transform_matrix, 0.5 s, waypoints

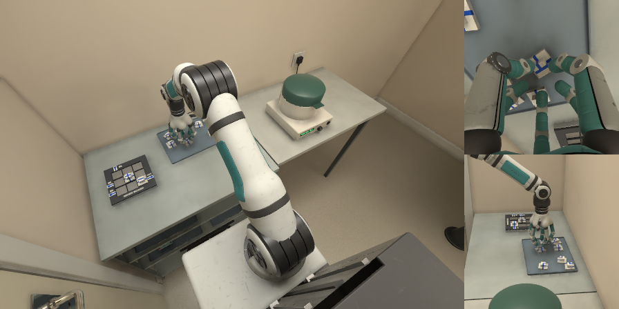R 691 27 59, -1 0 -100, -36 93 0, 40, tips 0 -28 146, 27 -9 147, 16 23 147, -16 23 147, -27 -9 147. Base. Camera 8 150 790, 52 -29 -80, -49 -87 0
matrix: -0.933 -0.360 -0.006 0.691 -0.360 0.933 0.000 0.027 0.005 0.002 -1.000 0.059; gripper: 0.040; thumb: 0.000 -0.028 0.146; index: 0.027 -0.009 0.147; middle: 0.016 0.023 0.147; ring: -0.016 0.023 0.147; little: -0.027 -0.009 0.147
base: 0.000 0.000 0.000

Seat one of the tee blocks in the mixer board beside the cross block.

matrix: -0.932 -0.362 0.001 0.689 -0.362 0.932 0.004 0.025 -0.002 0.004 -1.000 0.035; index: 0.026 -0.008 0.147; middle: 0.016 0.022 0.147; ring: -0.016 0.022 0.147; little: -0.026 -0.008 0.147
